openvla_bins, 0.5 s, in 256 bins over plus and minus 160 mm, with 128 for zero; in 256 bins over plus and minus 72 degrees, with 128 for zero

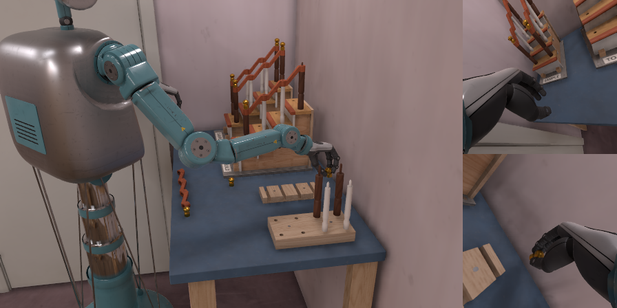R 318 56 1318, 37 85 37, 84 -48 26, 11, tips 15 34 124, 24 58 125, 7 61 125. L -251 -181 1691, 9 89 45, -79 34 -51, 25, tips 15 -27 124, 24 -66 125, 6 -67 125. Base. Camera 1597, -4 -91 -42

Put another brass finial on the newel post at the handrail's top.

119 36 131 127 121 130 0 128 128 128 128 128 128 128 128 128 128 128 128 128 128 128 66 128 128 128 128 128 128 128 128 128 128 128 128
